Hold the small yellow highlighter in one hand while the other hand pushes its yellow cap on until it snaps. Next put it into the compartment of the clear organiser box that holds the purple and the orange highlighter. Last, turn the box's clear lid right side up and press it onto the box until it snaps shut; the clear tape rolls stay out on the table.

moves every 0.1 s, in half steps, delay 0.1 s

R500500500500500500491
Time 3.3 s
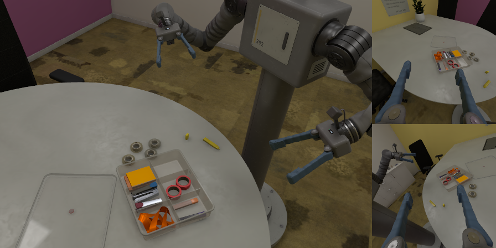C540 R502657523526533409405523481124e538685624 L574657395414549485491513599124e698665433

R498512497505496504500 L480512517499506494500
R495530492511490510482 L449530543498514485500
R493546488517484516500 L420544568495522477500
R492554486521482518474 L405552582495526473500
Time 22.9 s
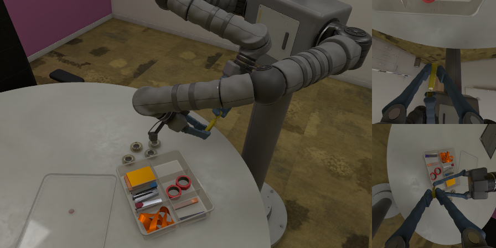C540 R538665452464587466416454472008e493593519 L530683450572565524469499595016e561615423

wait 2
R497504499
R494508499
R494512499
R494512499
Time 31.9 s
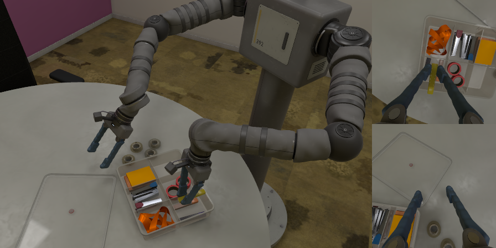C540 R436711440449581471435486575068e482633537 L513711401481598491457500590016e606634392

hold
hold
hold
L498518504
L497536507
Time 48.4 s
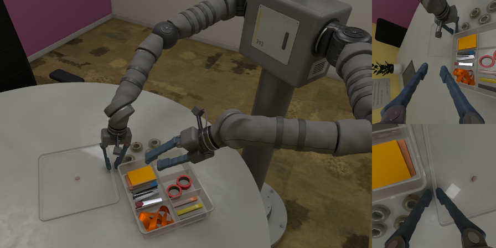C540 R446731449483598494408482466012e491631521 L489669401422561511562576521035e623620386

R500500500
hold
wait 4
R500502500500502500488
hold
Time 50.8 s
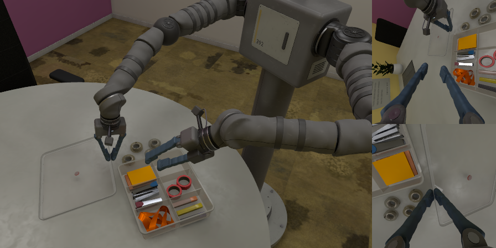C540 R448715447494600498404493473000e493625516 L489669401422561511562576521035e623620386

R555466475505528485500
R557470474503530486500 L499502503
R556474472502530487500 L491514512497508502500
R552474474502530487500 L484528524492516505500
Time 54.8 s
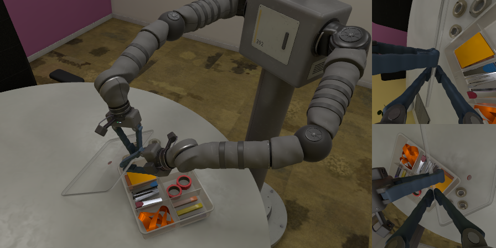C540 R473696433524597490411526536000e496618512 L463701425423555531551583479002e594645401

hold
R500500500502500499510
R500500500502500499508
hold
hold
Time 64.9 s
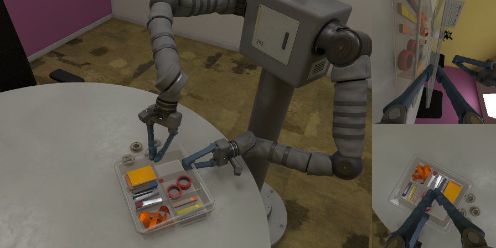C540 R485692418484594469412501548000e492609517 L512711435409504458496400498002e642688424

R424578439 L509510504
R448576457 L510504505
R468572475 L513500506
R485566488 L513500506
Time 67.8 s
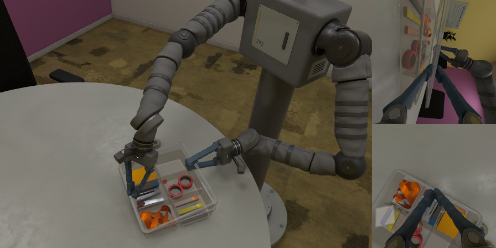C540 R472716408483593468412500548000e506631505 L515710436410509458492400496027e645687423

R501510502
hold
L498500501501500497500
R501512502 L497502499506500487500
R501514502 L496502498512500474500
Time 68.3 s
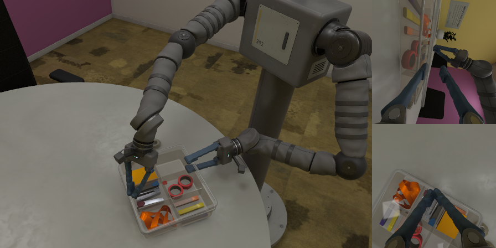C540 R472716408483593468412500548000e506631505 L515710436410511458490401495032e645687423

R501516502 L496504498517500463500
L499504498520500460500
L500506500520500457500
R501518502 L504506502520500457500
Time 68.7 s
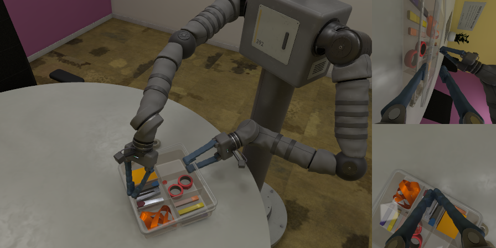C540 R472716408483593468412501548000e506631505 L515711436415534460469406485033e642685420

L511508507520500457500
L519506512520500460500e469492488
L526506515514500470500e483494492
L526502515
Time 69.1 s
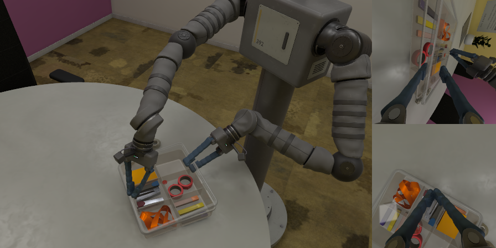C540 R472716408483593468412501548000e506631505 L517712437425556465449417476033e638684418

L531502516
R501516502 L535498514
R501506502 L536486506
R503492501 L536470489
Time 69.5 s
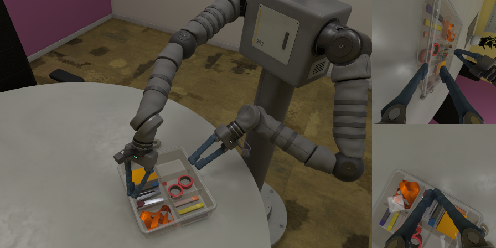C540 R472717408483593468412501548000e507631504 L523711440427559465447419475032e641684418

R503478501 L534462479
R506470501 L534456474
R526474512 L534456474
R554490526 L533454473
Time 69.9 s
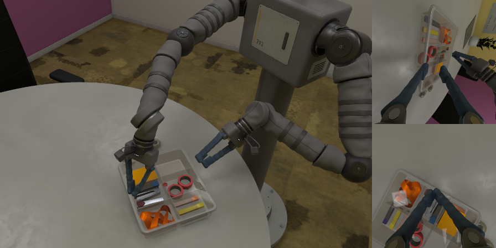C540 R473713408483593468412500548000e504628506 L528705436427559465447419475032e646680414

R579502536 L531456474
R583506538500500500500 L531458474
R560506529 L522470482
R534504517
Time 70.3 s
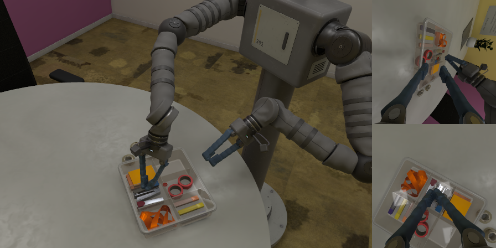C540 R485713413482593468412500548000e497622512 L533698432427559466447419475032e650675410

L503494498
hold
hold
hold
R500502500
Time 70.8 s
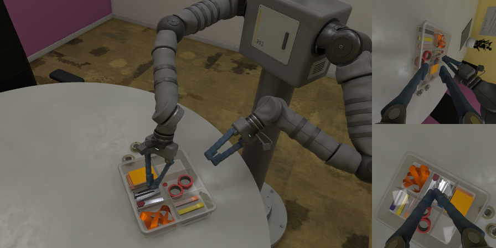C540 R487714414483593468412500548000e496622513 L534697432427559465447419475032e651674410

R500506500
R500508500
R500510500
R500510500
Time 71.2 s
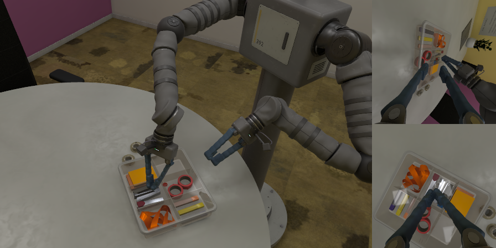C540 R487715414483593468412500548000e496623512 L534697432427559465447419475032e651674410

R500510500
R500510500
R500510500
R500510500
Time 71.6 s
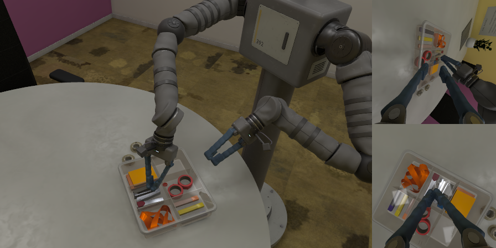C540 R486716414483593468412500548000e497624512 L534697432427559465447419475032e651674410

R500510500
R500500500
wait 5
R500504500
R500508500
R500514500
R500518500
R500522500
R500526500
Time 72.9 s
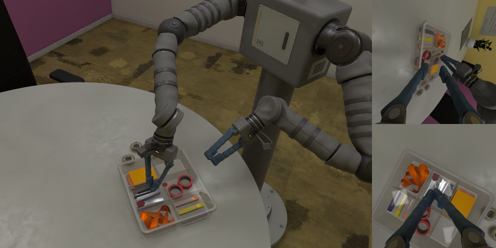C540 R486717414483593468412500548000e497624512 L534697432427559465447419475032e651674410

R500530500
R500534500
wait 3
R500522500
R501512502
R501500502
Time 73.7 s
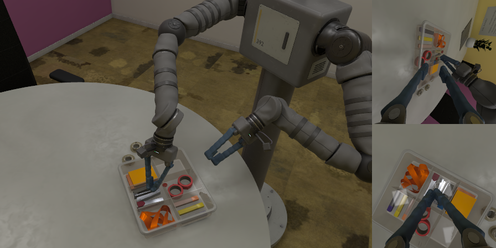C540 R486717414483593468412500548000e497624512 L534697432427559465447419475032e651674410

R501486502
R501460502
R501434502500500500510
R502414518
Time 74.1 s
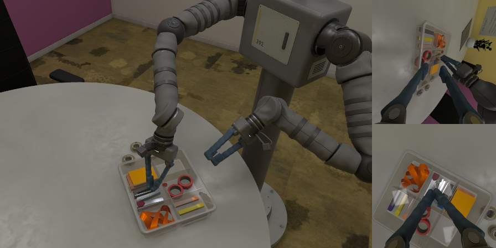C540 R487714414483593468412500548000e496621513 L534697432427559465447419475032e651674410

R503410538500500500526
R505412565
R505418584500500500535
R506422597
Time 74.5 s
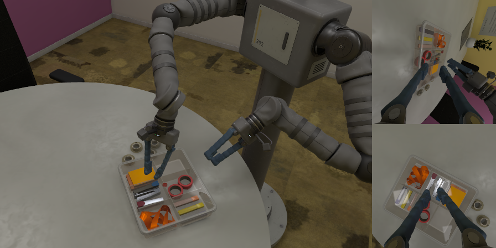C540 R487697423482593468412500548042e488608522 L534697432427559465447419475032e651674410

R508422603502500499518
R509424605
R510428600
R507448571
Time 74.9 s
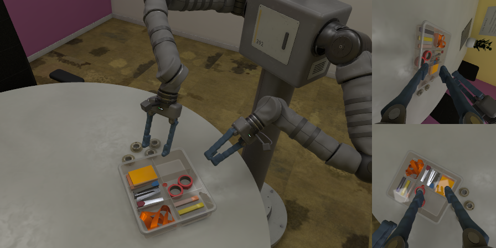C540 R488686438482593467412500548060e481597537 L534697432427559466447419475032e651674410

R504472540
hold
hold
hold
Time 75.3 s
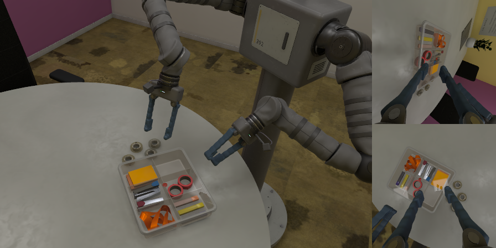C540 R489681445482593468412500548060e480594542 L534697432427559465447419475032e651674410

hold
hold
hold
hold
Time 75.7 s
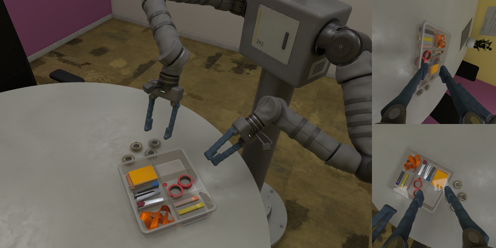C540 R489681445483593468412500548060e480594542 L534697432427559465447419475032e651674410

hold
hold
hold
hold
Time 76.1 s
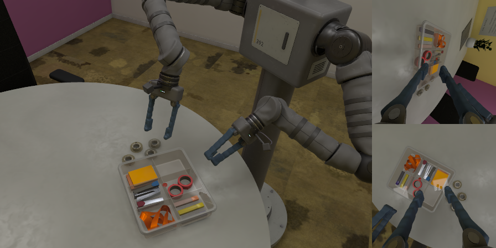C540 R489681445483593468412500548060e480594542 L534697432427559465447419475032e651674410

done
